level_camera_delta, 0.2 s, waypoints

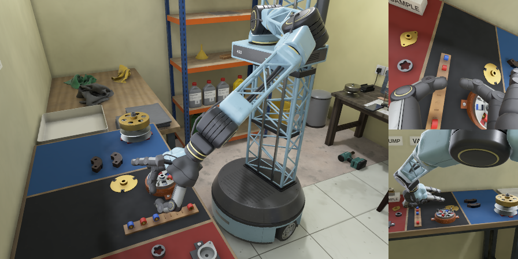R -126 542 599, -64 76 -8, -43 -27 86, 24, tips 0 -25 158, 30 124 157, 0 22 160, -30 124 157. Camera 616, -1 47 88, 100 2 0

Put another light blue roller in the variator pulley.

R503518485502493502499t500500500i500500500m500500500r500500500
